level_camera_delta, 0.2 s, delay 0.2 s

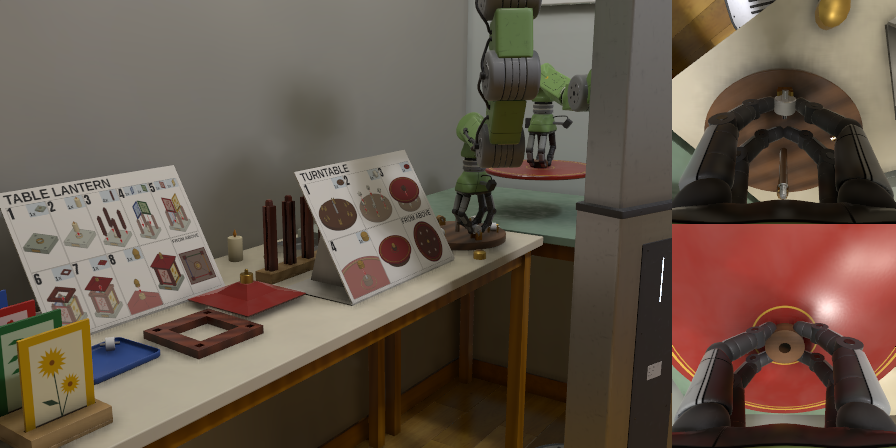R 620 347 2294, 0 100 0, -60 0 -80, 17, tips 19 -15 145, 18 18 145, -18 20 145, -18 -18 145. L 354 460 1941, 0 100 0, -93 0 -37, 18, tips 18 18 147, 18 -16 147, -18 -6 143, -18 6 143. Base. Camera 514, 0 22 97, 100 2 0

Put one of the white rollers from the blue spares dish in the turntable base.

R500498500500500500484t496530482i508457474m507453466r508544470 L499504500500500500486t500488495i500518493m500506497r500494497 B500500500
